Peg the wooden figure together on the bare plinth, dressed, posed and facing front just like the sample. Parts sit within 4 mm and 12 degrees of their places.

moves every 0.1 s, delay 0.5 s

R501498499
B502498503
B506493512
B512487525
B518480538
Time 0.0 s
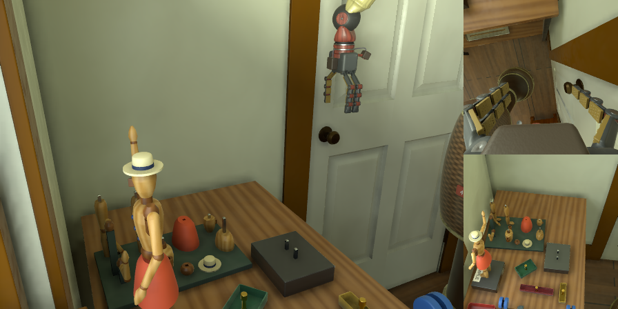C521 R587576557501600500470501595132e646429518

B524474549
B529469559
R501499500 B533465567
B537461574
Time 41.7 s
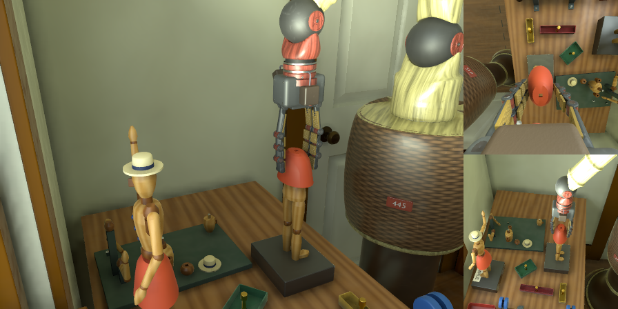C521 R533575437501600500409501459058e590425475

hold
hold
hold
R501504501
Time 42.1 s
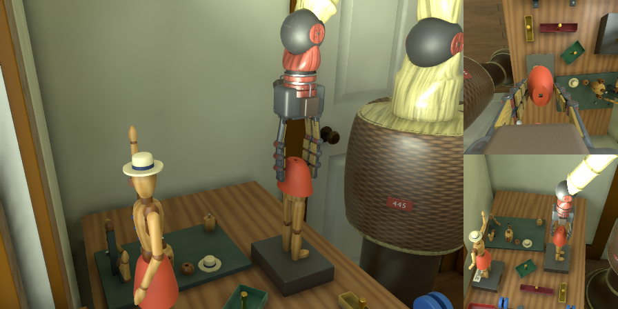C521 R533579438500600500409500459058e587427473

R500510501
R500514501
R500514500
R502514501
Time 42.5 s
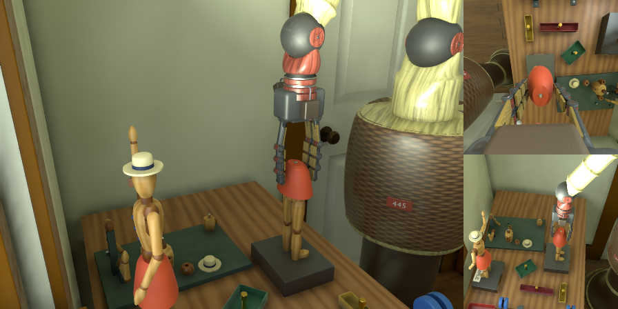C521 R534580438500600500409500459058e587428473

R502513501
R501508501
R501503501
R502502501
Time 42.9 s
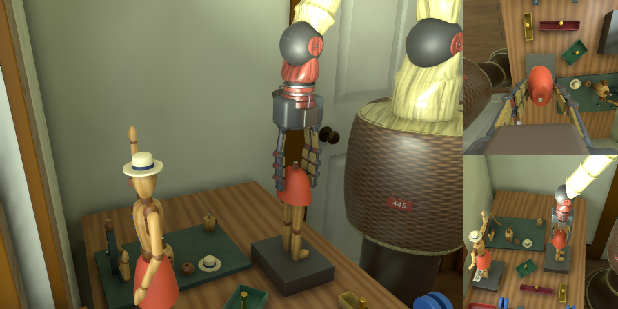C521 R533585438501600500409501459058e584430471

hold
R501502501
hold
R501502501500500500514
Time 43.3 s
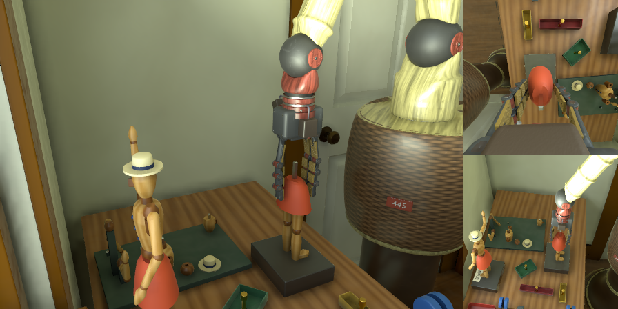C521 R533589438500600500409500459058e581432469

hold
hold
hold
hold
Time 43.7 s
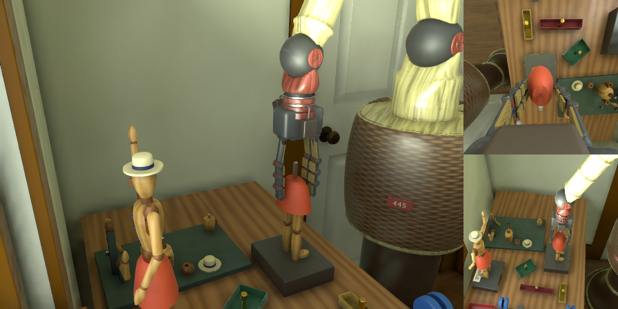C521 R533589438500600500409500459058e581432469

hold
R502495502
R502484501
R501471500500501500478
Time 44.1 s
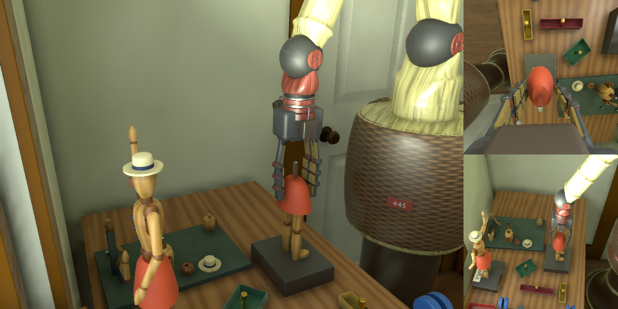C521 R533590437501600500409501459064e581433469

R499458499500504500500
R497451500500508500500
R492454499500513500500
R486463499500518500500
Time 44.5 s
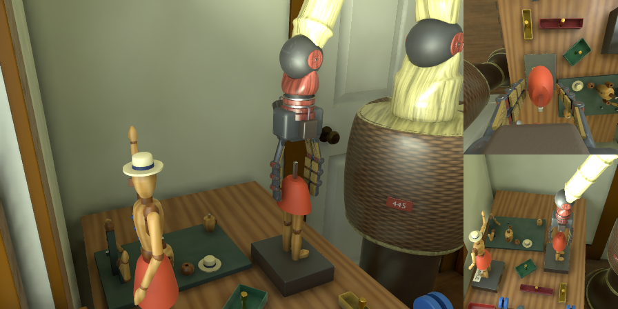C521 R534590438500600500409500459073e581433469

R476477497500520499500
R468487495500520499500
R465500496501520499500
R465507496500520500500
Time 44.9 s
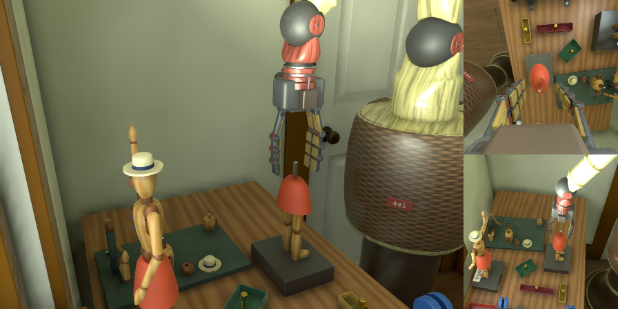C521 R532573437500600500406500466069e590425474

R467514497500520501500
R470516497500520501500
R472520497500519501500
R472521496500519501500
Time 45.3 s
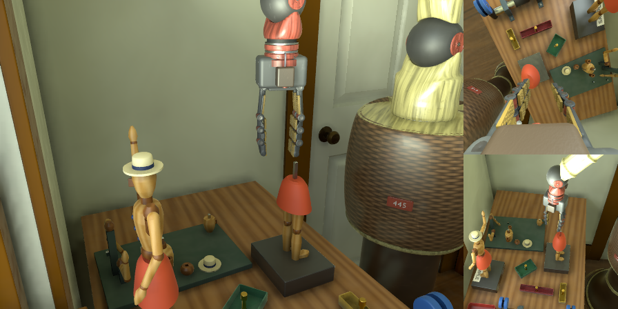C521 R522564436501600500400501494051e589424476

R473523497500520501500
R474523496500520501500
R476525497500520501500
R476525497499520501500
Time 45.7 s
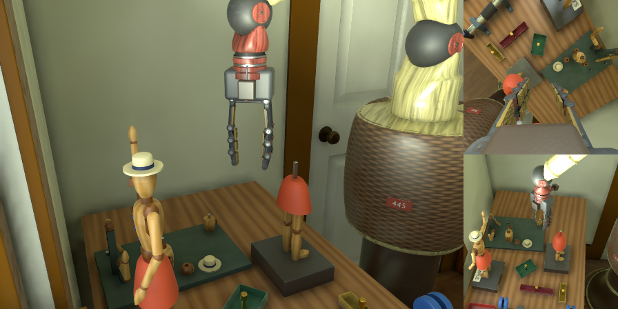C521 R508571434501600500403501523051e577430472

R477526497499520501500
R477526497500520501500
R479527497500519501500
R480528497500519501500
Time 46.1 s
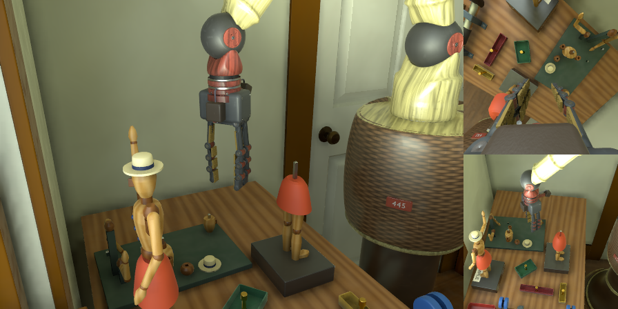C521 R494583433501600501415501553050e563441467

R481528497500520501500
R482528497500519501500
R484527498499516501500
R488525499499513501500
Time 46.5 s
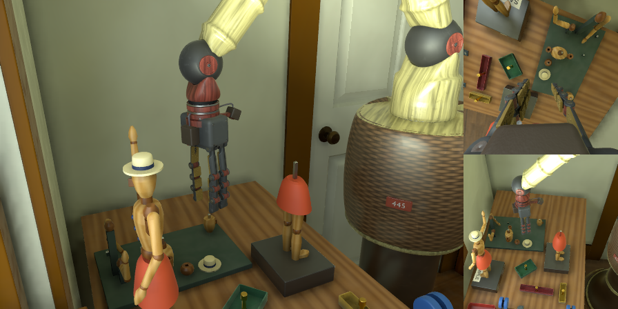C521 R485593432501600500431501572051e555449465

R493521500500509501500
R497516500500505501500
R500508500
R501502500
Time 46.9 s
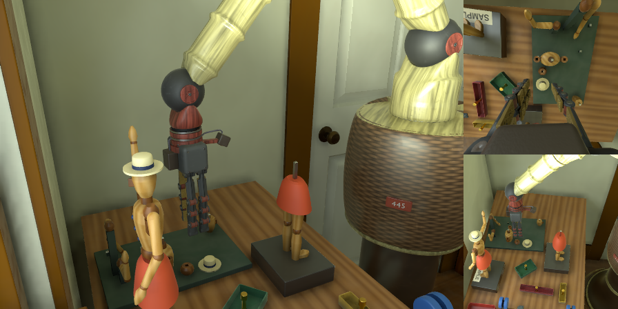C521 R476607431502600500456500590050e544463462

hold
hold
R501506500500501501500
R501515500500502501500
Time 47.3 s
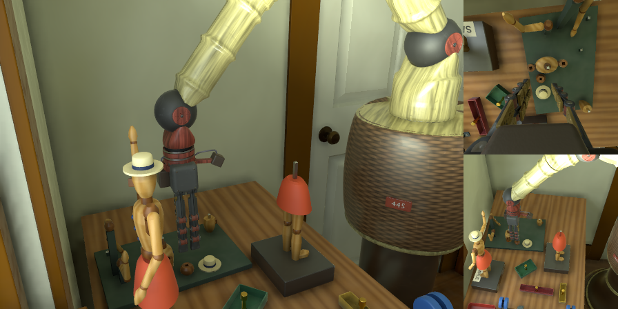C521 R474615430501600500464500593051e541469461

R502525500500502500500
R501528500
R501528500
R501523500500501501491
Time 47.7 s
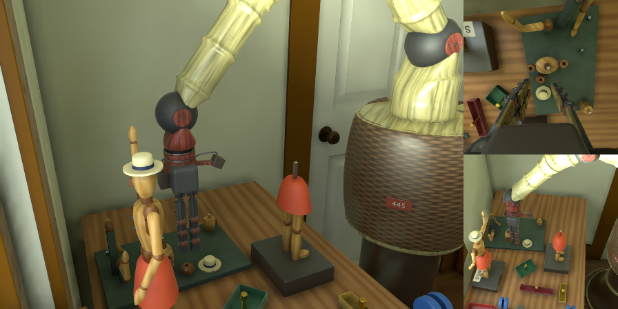C521 R474615430501600500464500593051e541470461

R502516501
R502510501
hold
R502500500
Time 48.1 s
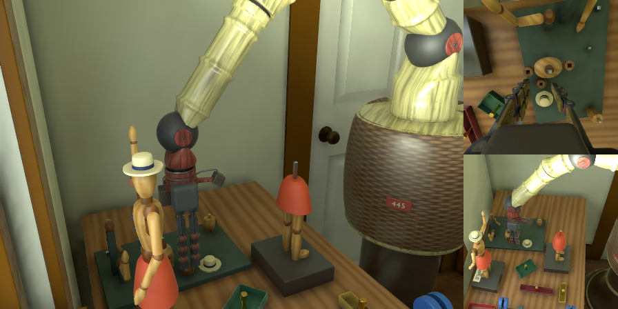C521 R474626430501600500466500594051e538477459

R502498500499500500473
hold
hold
R501498501
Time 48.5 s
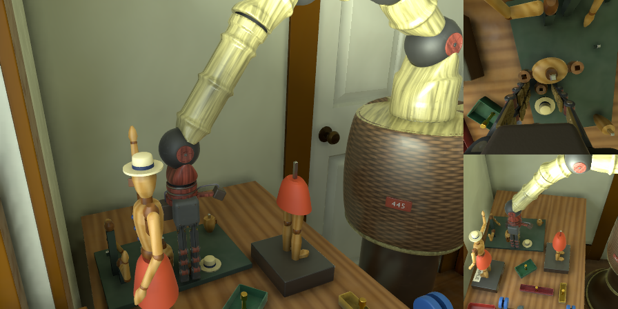C521 R474633430500600500467500594050e536483458

hold
hold
R501496500
R502487500
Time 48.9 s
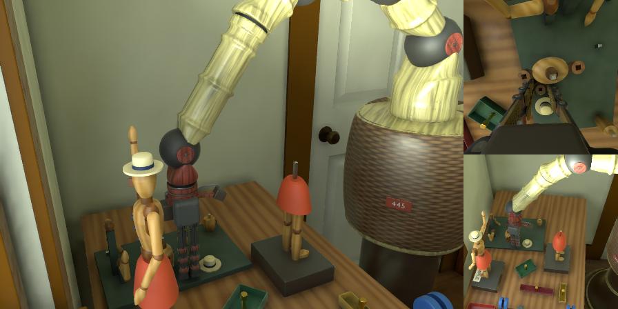C521 R474633430500600499467501594030e536483458

R503475500
R509460498500499500500
R516452497
R522448496501498500500
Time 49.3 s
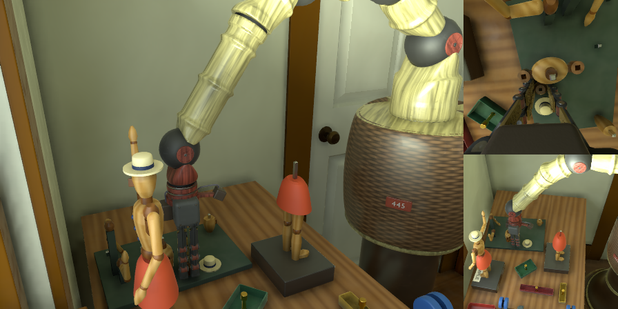C521 R474633430500600499467501594029e536483458

R527450496
R532452496
R534453497500499499500
R536455499500498499500
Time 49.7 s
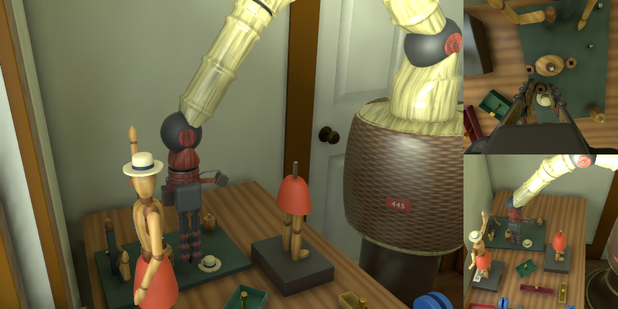C521 R476622430500600499466501594029e539475459

R538456500500498499500
R540458502
R541459504500499499500
R542461507
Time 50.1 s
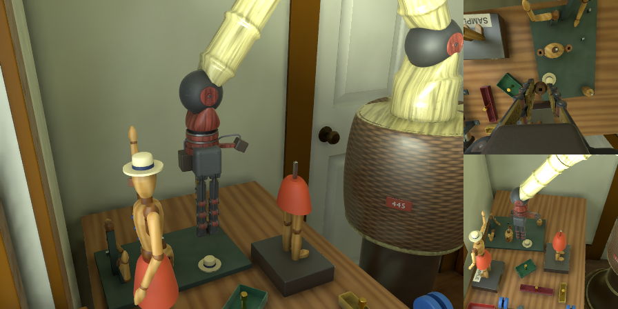C521 R487602428499600500465500594029e550458460

R542462509500498499500
R543464511
R543466513501498499500
R540470516
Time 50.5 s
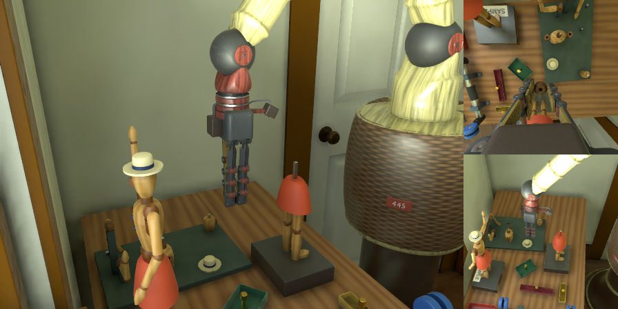C521 R502585428499600500462500593029e565442464

R535476516
R527486514
R520494511
R511498507
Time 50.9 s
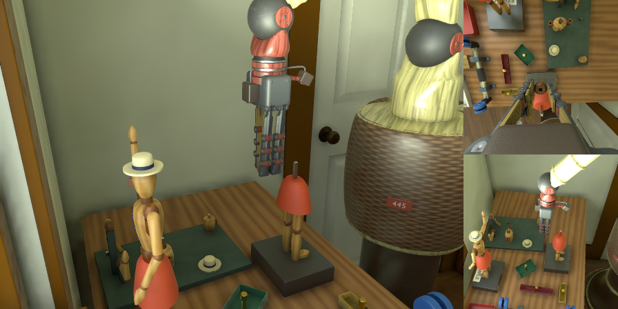C521 R519570431499600499460500592029e582429471

R504499503500499499500
hold
hold
hold
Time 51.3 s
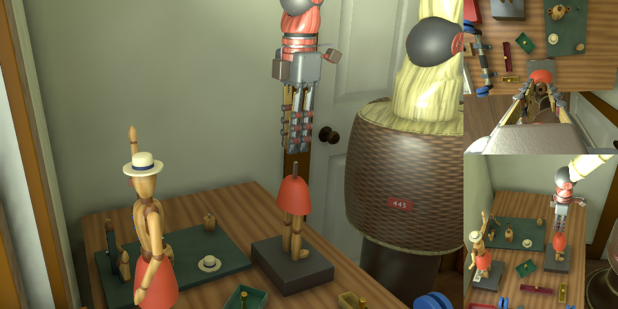C521 R532562437499600500459500591029e596421478

hold
hold
R501506501
R501512501499500500500
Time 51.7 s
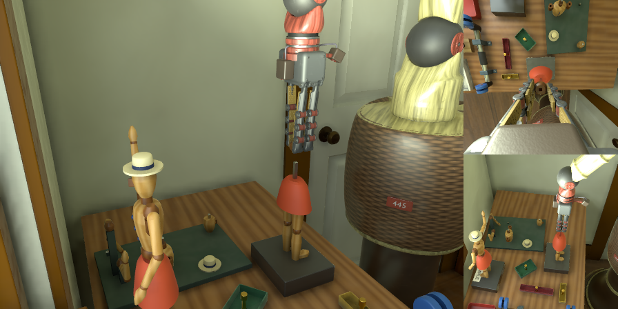C521 R533562437500600500458500591029e597420479

R500514501
R500511501
R501509501
R502507501
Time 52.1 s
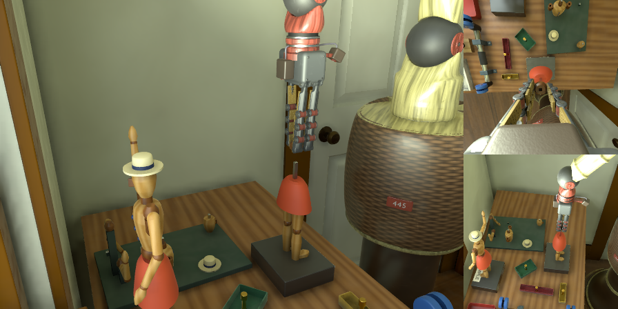C521 R534562438500600500459500591029e597420480

R501504501
hold
hold
R501498501
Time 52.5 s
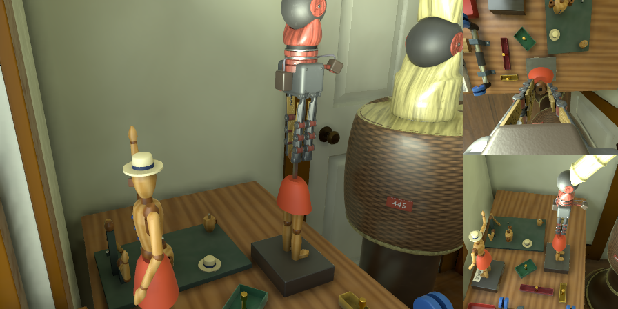C521 R533568438500600499459501591029e594422478

R501499501
R501503501
R501508501
R501512501
R501513500
R501512500
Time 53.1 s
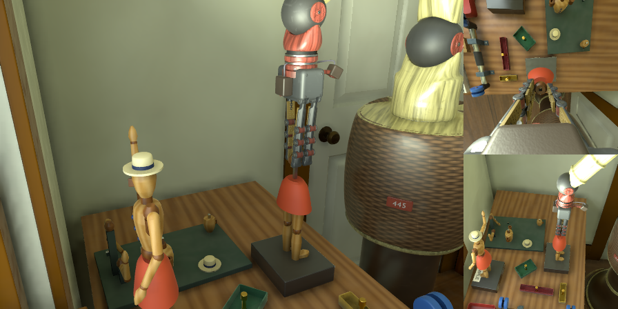C521 R533570438500600499459501591029e593423477

R502511501
R501508501
R501504501
hold
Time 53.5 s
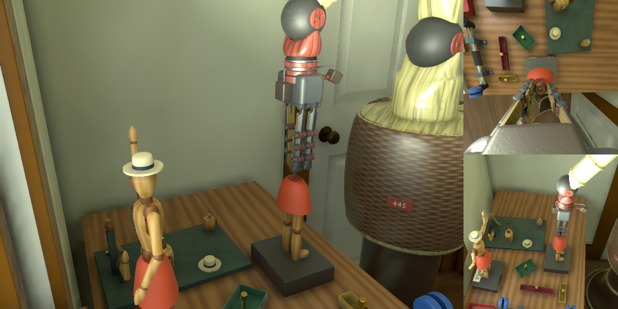C521 R533573438500600499459501591029e591425476

hold
hold
R501501501500500499515
hold
